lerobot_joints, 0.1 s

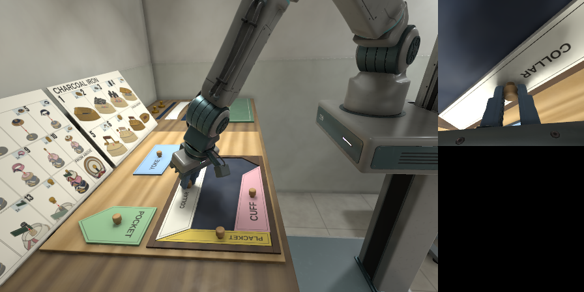R joints -42 54 -17 102 -31 20 101, 580 187 33, 33 -27 -90, 64 77 0, 17. Torso joints 585. Base. Camera 443 680 369, 9 -90 -42, -100 -9 -3
{"j1.pos": -41.9, "j2.pos": 54.4, "j3.pos": -17.2, "j4.pos": 101.6, "j5.pos": -30.6, "j6.pos": 20.0, "j7.pos": 101.2, "grip.pos": 15, "t1.pos": 584.5, "forward.pos": 0.0, "left.pos": 0.0, "turn_left.pos": 0.0}

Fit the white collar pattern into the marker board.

{"j1.pos": -41.8, "j2.pos": 54.5, "j3.pos": -17.1, "j4.pos": 101.4, "j5.pos": -30.6, "j6.pos": 20.0, "j7.pos": 101.1, "grip.pos": 30, "t1.pos": 584.6, "forward.pos": 0.0, "left.pos": 0.0, "turn_left.pos": 0.0}
